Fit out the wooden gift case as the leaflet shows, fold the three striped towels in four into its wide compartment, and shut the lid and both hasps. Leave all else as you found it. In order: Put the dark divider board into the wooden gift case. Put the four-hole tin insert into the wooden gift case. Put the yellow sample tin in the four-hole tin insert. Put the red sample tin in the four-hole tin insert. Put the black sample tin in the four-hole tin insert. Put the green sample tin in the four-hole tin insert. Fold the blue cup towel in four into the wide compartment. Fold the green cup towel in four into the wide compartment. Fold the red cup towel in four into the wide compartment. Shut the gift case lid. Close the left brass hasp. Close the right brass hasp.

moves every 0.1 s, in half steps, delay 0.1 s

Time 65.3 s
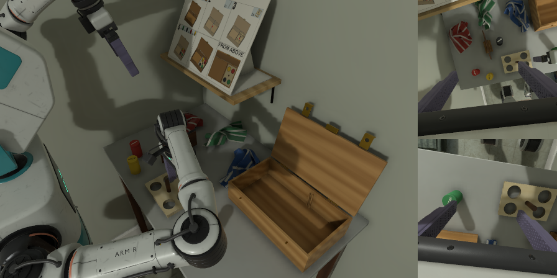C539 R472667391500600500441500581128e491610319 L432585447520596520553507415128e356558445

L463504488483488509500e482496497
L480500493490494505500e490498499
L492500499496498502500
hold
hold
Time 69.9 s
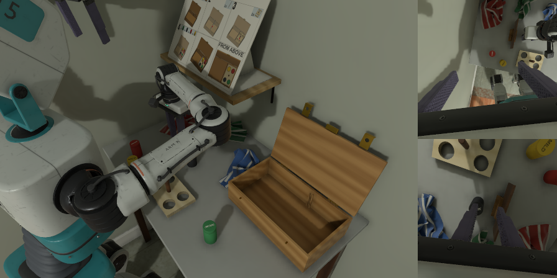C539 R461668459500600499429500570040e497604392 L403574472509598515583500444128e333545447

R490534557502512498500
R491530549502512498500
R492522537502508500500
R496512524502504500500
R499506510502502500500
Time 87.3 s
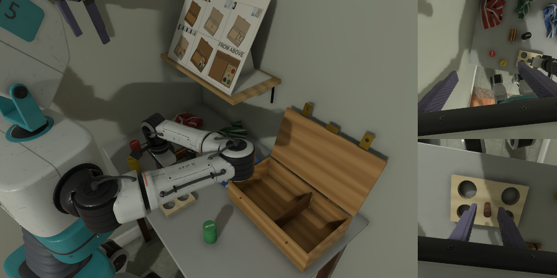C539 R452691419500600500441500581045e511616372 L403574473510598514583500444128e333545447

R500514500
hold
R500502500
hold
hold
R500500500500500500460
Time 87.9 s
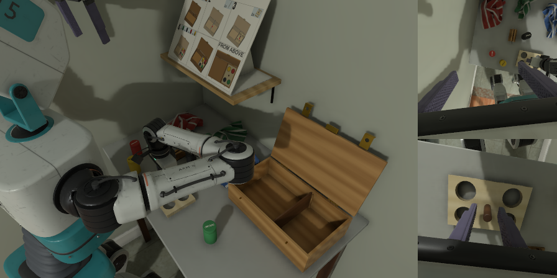C539 R452694419500600500441500581045e510618372 L403574473510598514583500444128e333545447

R500500500500500500460
R500500500500500500460
hold
R500500500500500500460
R500500500500500500479
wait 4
R500492500
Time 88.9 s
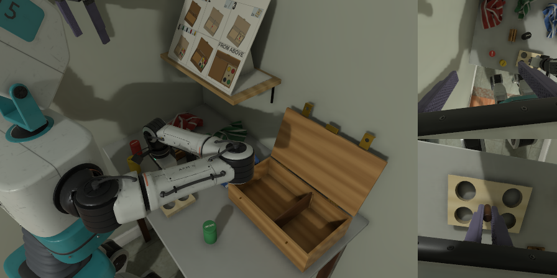C539 R452694419500600500441500581015e510618372 L403574473510598514583500444128e333545447

R500482500
R502466500500502500500
R506452500
R514440495500506500500
R519432491500510500500
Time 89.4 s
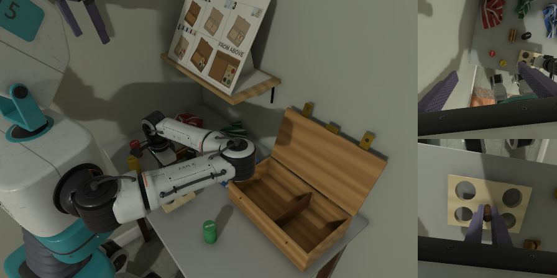C539 R453686419500600500442499582015e511614371 L403574473510599514583500444128e333545447

R529432486498514500500e510456469
R539436483498518498500e512464463
R547448481500522500500e513476451
R555464476500526500500
R560480474500530500500
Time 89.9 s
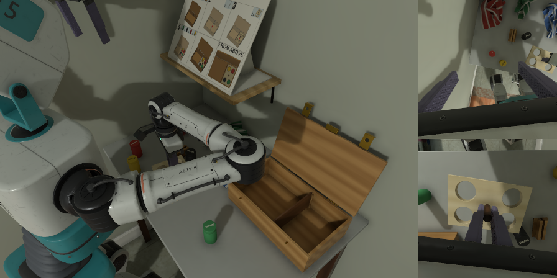C539 R463669415500600500457499590015e514605361 L403574473510598514583500444128e333545447

R564490472498532498500
R568496469498532498500
R570500469500532500500
R570500471500532500500
R568500471500532498500
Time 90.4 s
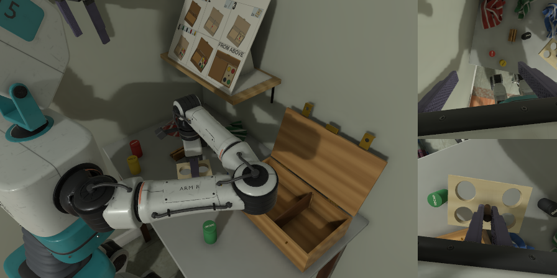C539 R482667407499600500487500599015e517606342 L403574473510598514583500444128e333545447

R568500471500534498500
R568500469500534500500
R568500469500532500500
R568498469500532498500
R568498471498532498500
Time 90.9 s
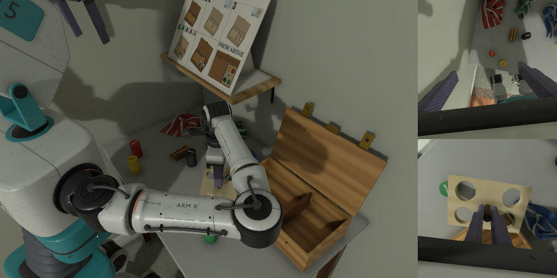C539 R501667399499600500518500598015e516608326 L403574472510598514583500444128e333545447

R568500471498534500500
R568500469500534500500
R568500469500532498500
R570500469500532498500
R570500471500532498500
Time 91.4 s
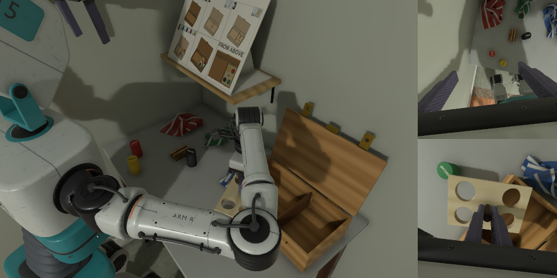C539 R520667390499600500548500588015e514609317 L403574472510598514583500444128e333545447

R568500471500532500500
R568500469500530500500
R570500471500524498500
R570500471500520498500
R570502471500516498500e500492500 Le500502500
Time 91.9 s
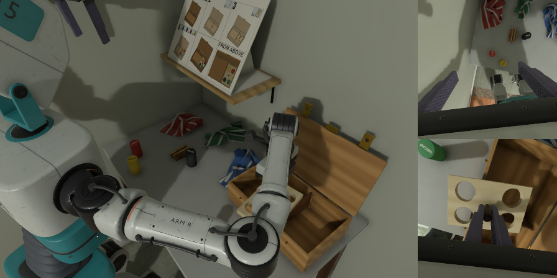C539 R540667382499600500570500571015e513610313 L403574472510598514583500444128e333545447

R570504471500512498500
R572502473500512498500
R570504473500512498500
R563502476500510498500
R553502478500508498500
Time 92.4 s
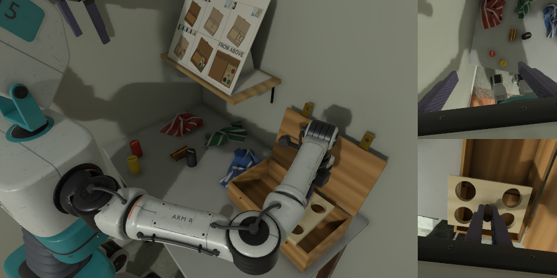C539 R559669375499600500579500562015e514609315 L403574473510598514583500444128e333545447

R537502486500506498500
R523500490
R512498495
hold
R500500502
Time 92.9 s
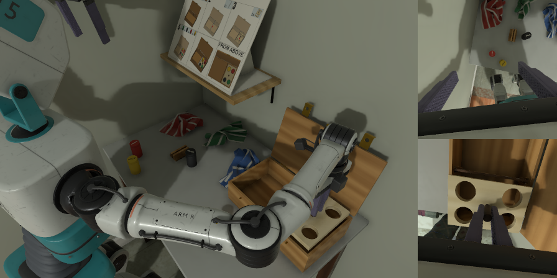C539 R567669372500600500581500559015e515609318 L403574473510598514583500444128e333545447

R500500502500502500500
hold
hold
R500502500
R500504500
R498508500
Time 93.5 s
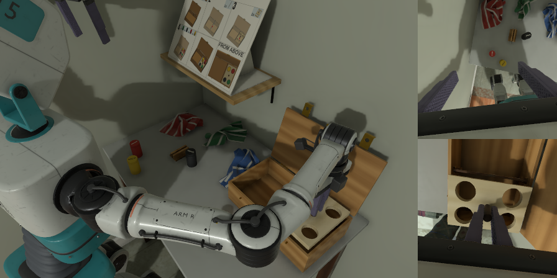C539 R567669372500600500581500558015e515609318 L403574473510598514583500444128e333545447

R498510500
R500510498
R500512498
R500512500
R500512500
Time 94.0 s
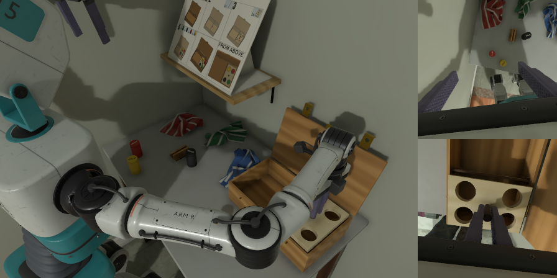C539 R567672372500600500581500558015e515609318 L403574473510598514583500444128e333545447

R500512500
R500512500
R500510500
R500506500
hold
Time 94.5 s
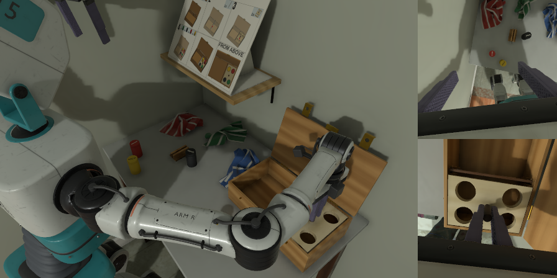C539 R567675372500600500581500558015e515610318 L403574473510598514583500444128e333545447

hold
R500506500
R500512500
R500522500
R500532500
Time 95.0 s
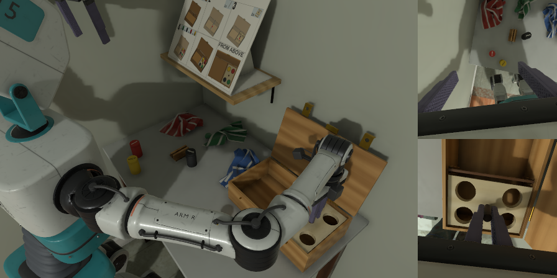C539 R567678372500600500581500558015e515611318 L403574473510598514583500444128e333545447

R498538500
R500538500
R500536500
R500532500
R500524502
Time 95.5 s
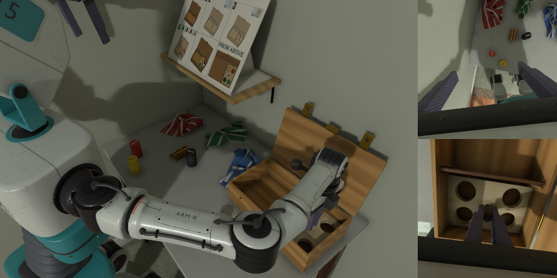C539 R567688372500600500581500558015e515613318 L403574473510598514583500444128e333545447

R500518500
R500512500
R498510500
R498506500
R500506500
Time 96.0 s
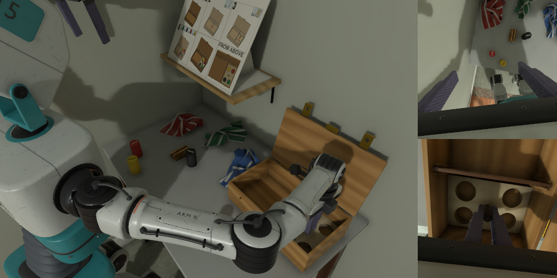C539 R567692372500600500581500558015e515614319 L403574472510598514583500444128e333545447

hold
hold
hold
R500506500500500500535
hold
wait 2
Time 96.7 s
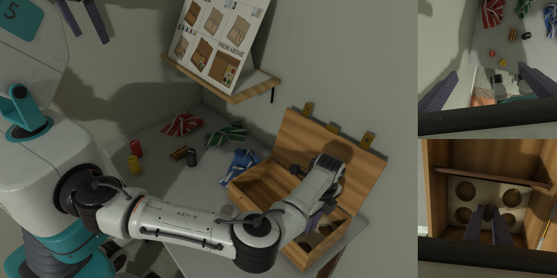C539 R567693372500600500581500559030e515614319 L403574472510598514583500444128e333545447

hold
hold
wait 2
R500492500
R500484500
R500474500
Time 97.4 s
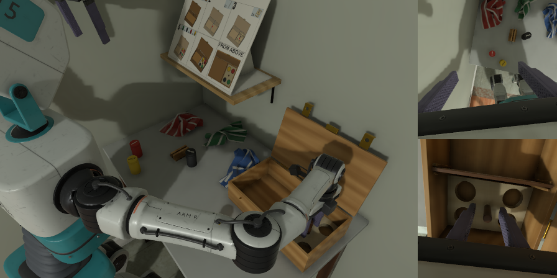C539 R567692372500600500581500559050e515614319 L403574473510598514583500444128e333545447

R500462500
R500452500
R500448500
R500450500
R500458500498498500500
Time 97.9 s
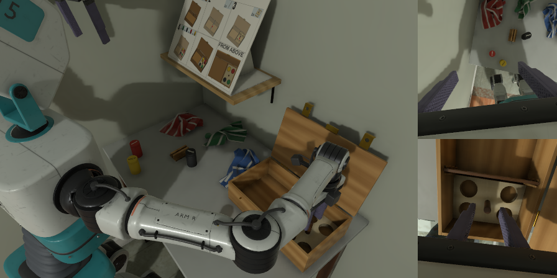C539 R567681372500600501581500558050e515612318 L403574472510598514583500444128e333545447

R500470500
R500480500
hold
R500498500
hold
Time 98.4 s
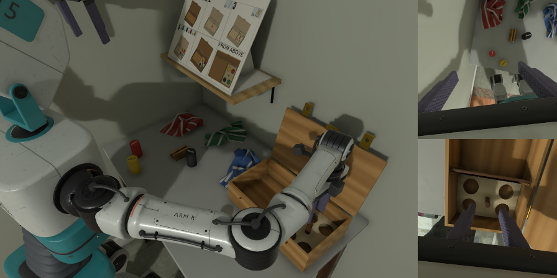C539 R567674372500600500581500559050e515610318 L403574472510598514583500444128e333545447

hold
R490500507500500500520
R477500514
R457498523
R440498534e495494490
R425498543e495494492
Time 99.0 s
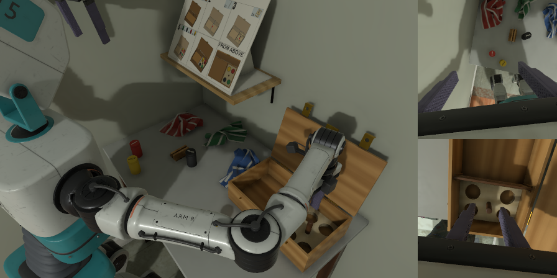C539 R561674375500600500581500559060e514611317 L403574473510599514583500444128e333545447

R415496548e498494498
R409496550
R409496552
R409496552
R411496552
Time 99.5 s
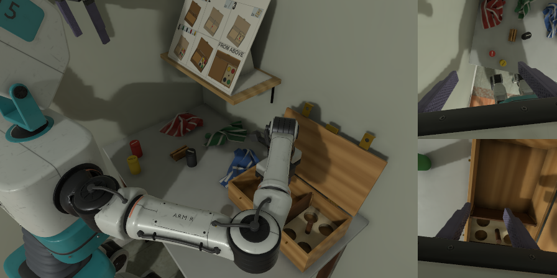C539 R538673388501600500581499559070e514609317 L403574472509599514583500444128e333545447

R411498552
R409498550
R409496550
R411498550
R411502550e508492558
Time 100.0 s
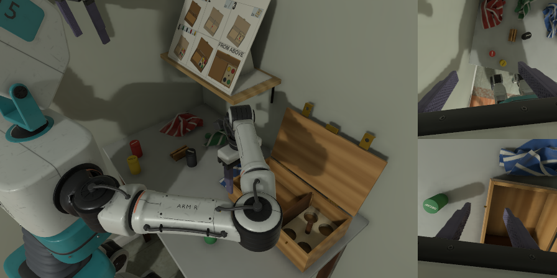C539 R513672402501600500581499559070e517609327 L403574472509599514583500444128e333545447

R409504548500502502500e504486566
R407506546
R407506546
R409508544
R409510544
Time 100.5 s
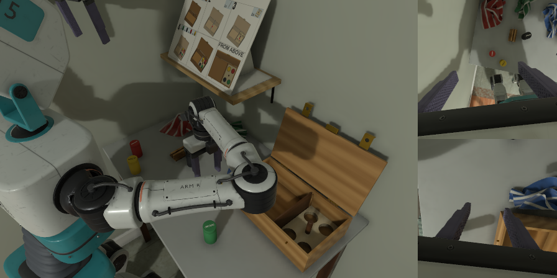C539 R487673415501600499581500558070e517607346 L403574473509598514583500444128e333545447

R409508546
R409508546
R407510546
R407510546e462496589
R409508546
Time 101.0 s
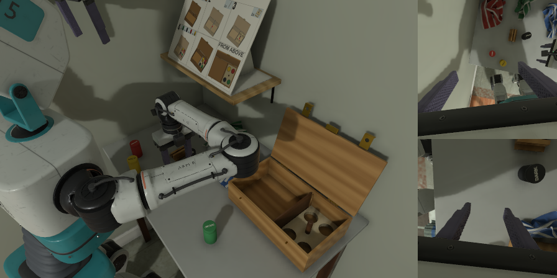C539 R462676427500600499581500558070e511608371 L403574472509598514583500444128e333545447

R409508544
R409510544
R409508546
R409508546
R411508544
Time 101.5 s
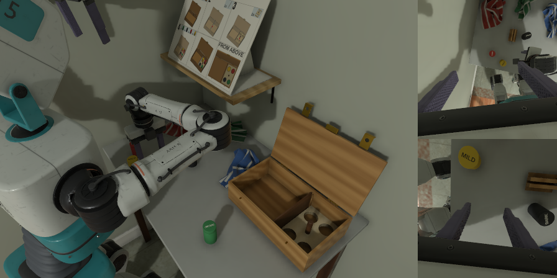C539 R436678439500600499581500558070e496608394 L403574473509598514583500444128e333545447

R418508539
R432508533
R451506523
R469502516
R487500509
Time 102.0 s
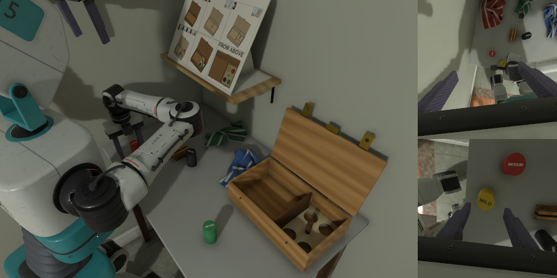C539 R416680449500600499581500558070e478610407 L403574473509598514583500444128e333545447

R496500502
hold
hold
R500506500
R500514500
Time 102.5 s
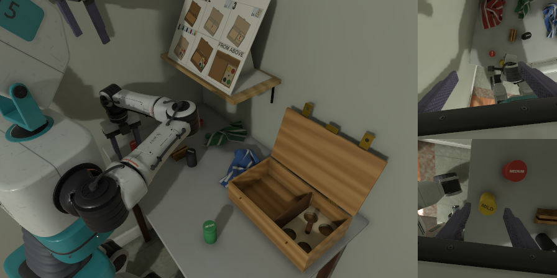C539 R414680450500600500581500558070e476610408 L403574472510598514583500444128e333545447

R500524500
R500532500
R500536500
R500534500
R500526500
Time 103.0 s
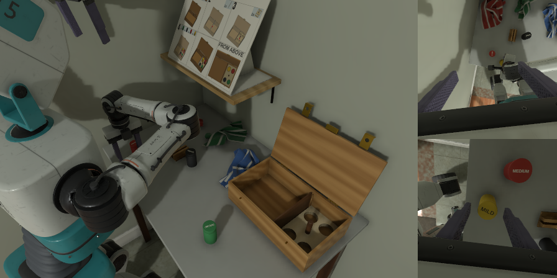C539 R414687450500600500581500558070e476613408 L403574473510598514583500444128e333545447

R500518500
hold
hold
R500500500
hold
R500500500500500500494
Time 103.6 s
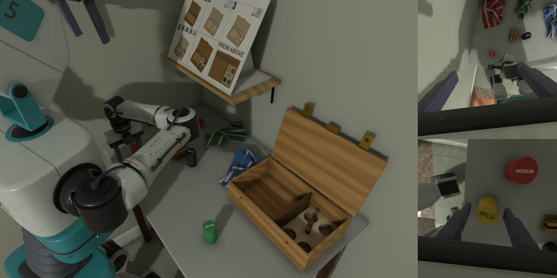C539 R414691450500600500581500558070e476615408 L403574473510598514583500444128e333545447

hold
hold
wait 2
R500500500500500500494
hold
R500500500500500500494
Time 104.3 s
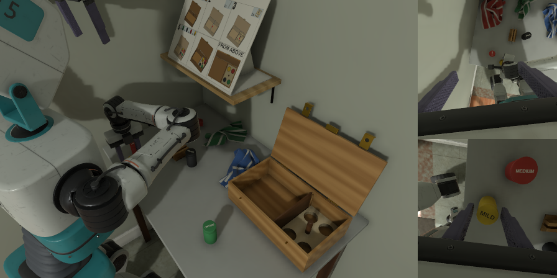C539 R414691450500600500581500558058e476615408 L403574473510598514583500444128e333545447

hold
R500500500500500500494
hold
R500500500500500500494
hold
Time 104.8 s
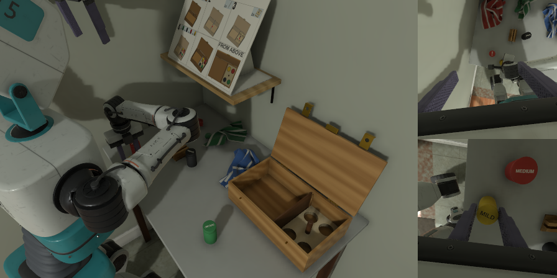C539 R414691450500600500581500558041e476615408 L403574473510598514583500444128e333545447

R500500500500500500494
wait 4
R500492500
R502482500
R506468498
R512458493
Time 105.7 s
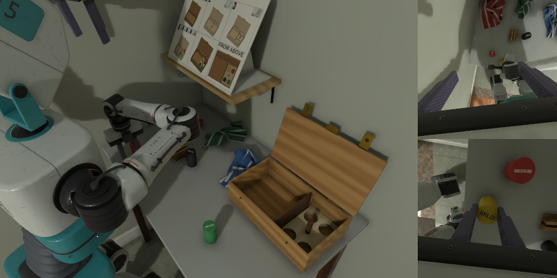C539 R414689450500600500581500558041e476614408 L403574473510598514583500444128e333545447

R521448487
R537442480
R552444468
R564446462
R572452461
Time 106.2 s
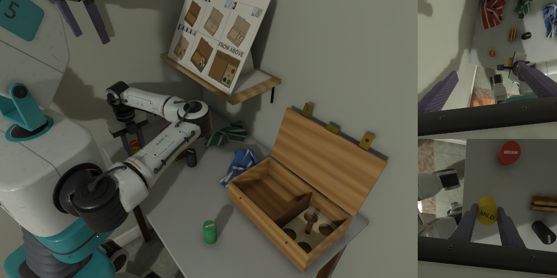C539 R424674444500600501581500558041e485607403 L403574473510598514583500444128e333545447

R577460459
R581470459
R585480458
R589488458
R591496458
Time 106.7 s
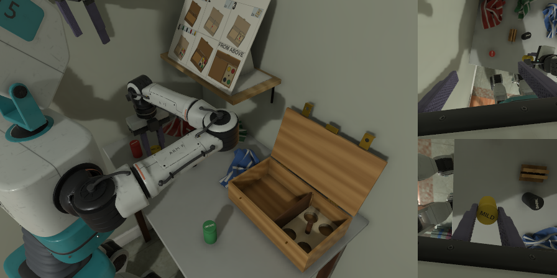C539 R446665433499600500581500559041e502603386 L403574473510598514583500444128e333545447

R592498460e543502419
R592498460e538500413
R592498460e531502416
R592500460
R594500460
